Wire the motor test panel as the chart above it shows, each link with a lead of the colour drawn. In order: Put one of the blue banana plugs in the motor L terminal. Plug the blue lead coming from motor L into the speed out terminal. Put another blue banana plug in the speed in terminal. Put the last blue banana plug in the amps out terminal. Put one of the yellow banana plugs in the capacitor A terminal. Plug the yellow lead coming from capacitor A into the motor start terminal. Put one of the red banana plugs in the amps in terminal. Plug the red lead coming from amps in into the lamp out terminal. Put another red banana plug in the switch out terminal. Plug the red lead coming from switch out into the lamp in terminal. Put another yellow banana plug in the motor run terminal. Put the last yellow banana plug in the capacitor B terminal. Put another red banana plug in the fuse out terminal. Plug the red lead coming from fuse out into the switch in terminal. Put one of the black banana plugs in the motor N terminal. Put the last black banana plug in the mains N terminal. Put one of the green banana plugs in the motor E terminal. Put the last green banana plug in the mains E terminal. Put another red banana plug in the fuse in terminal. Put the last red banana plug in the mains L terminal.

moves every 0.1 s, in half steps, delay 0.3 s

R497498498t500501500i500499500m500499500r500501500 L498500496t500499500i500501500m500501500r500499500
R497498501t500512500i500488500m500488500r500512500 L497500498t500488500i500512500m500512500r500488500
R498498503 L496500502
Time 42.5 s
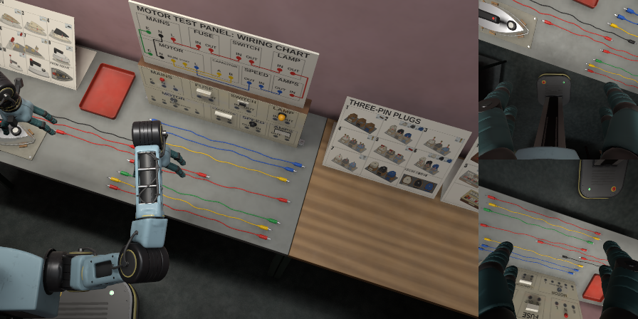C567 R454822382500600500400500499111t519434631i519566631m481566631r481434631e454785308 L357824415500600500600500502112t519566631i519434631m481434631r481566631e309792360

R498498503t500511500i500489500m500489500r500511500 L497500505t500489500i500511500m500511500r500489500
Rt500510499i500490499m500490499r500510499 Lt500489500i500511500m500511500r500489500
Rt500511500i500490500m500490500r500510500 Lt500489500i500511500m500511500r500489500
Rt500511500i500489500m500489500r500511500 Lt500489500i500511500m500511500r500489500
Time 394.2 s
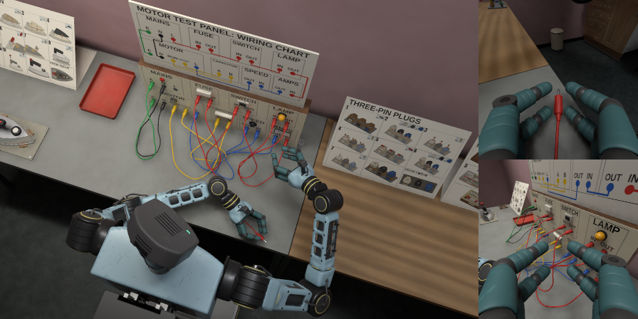C567 R544852405442529577580500560023t518480631i519519631m481519631r481481631e567879300 L530913358565542437431500428017t519517631i519484630m481484630r481516630e421891370

Lt500495500i500504500m500504500r500496500
Lt500494500i500505500m500506500r500494500
Lt500494500i500505500m500506500r500494500
Lt500495500i500505500m500501500r500497500
Lt500494500i500505500r500499499
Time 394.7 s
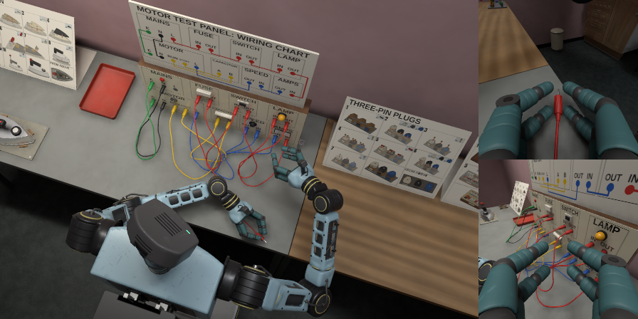C567 R544852405442529577580500560023t518480631i519519631m481519631r481481631e567879300 L530913358565542437431500428010t519513631i519487631m481486631r481514631e421891370

Li500505500
Lt500499500i500501500m500504499r500496499
Lt500501499i500500499
Lt500503499i500499499
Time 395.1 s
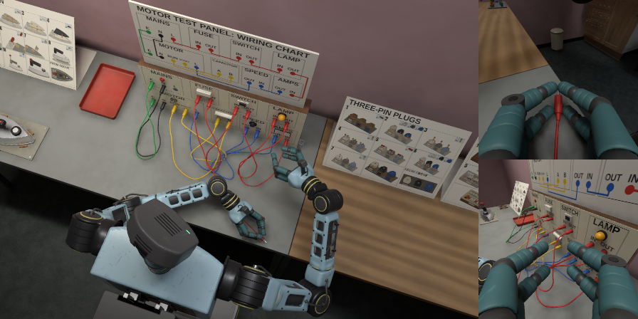C567 R544852405442529577580500560023t518480631i519519631m481519631r481481631e567879300 L530913358565542437431500428000t519506632i519492631m481487632r481513632e421891370

Lt500503499i500499499m500503499r500496499
Lt500503500i500499500
Lm500504499r500495499
Lr500495498
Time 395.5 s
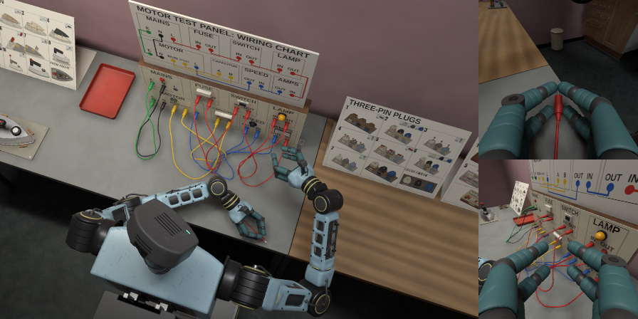C567 R544852405442529577580500560023t518480631i519519631m481519631r481481631e567879300 L530913358565542437431500428000t519507631i519492631m481487632r481513632e421891370

Lm500505498r500494498
Lr500493498
Lm500506498
L498498499m500506498r500492497
L496482502m500507498
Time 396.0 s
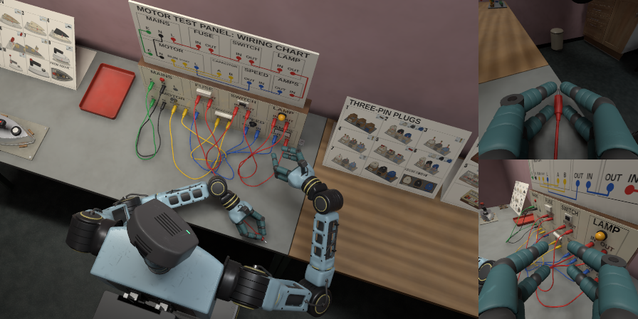C567 R544852405442529577580500560023t518480631i519519631m481519631r481481631e567879300 L530913358565542437431500428003t519510631i519491631m481487632r481513632e421891370

L492460509500498500500r500491497
L479432529498488499500m500508497r500491497
L464414551499476497500
L448412571498460496500m500509497r500491497
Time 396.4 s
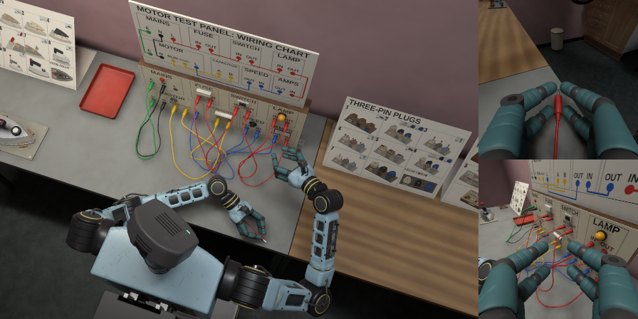C567 R545852405442529577580500560023t518480631i519519631m481519631r481481631e567879300 L530911359565542437431500428003t519510631i519491631m481488632r481512632e421891370

L436418582498450496500m500510496r500490496
L430430588498442496500
L426438590499440494500m500511496r500489496
L423446591497440493500
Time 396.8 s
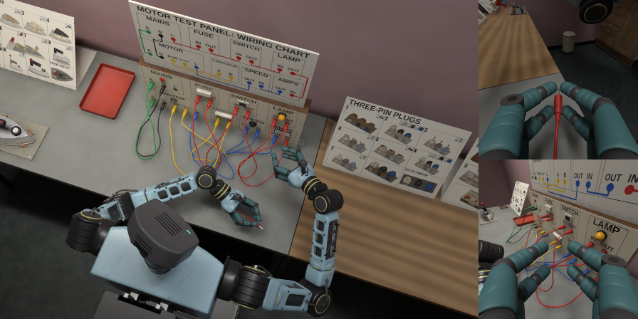C567 R544852405442529577580500560023t518480631i519519631m481519631r481481631e567879300 L524898368575541448443500418003t519510631i519491631m481488632r481512632e414890373

L421450594497440493500r500489495
L418454595499440494500m500512495r500488495e428502467
L418458595499440494500
L417462594501438496500m500513495r500488495
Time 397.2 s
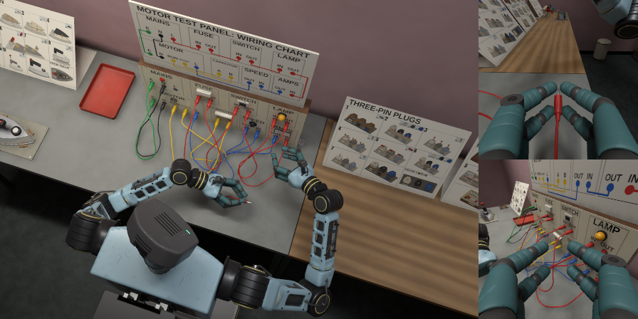C567 R544852405442529577580500560023t518480631i519519631m481519631r481481631e567879300 L512887384589539477475500403003t519510631i519491631m481488632r481512632e397891371

L414464594501438496500r500487495
L414466594502438494500m500514494r500487494
L413468596502438494500
L413470596502438497500m500515494r500486494
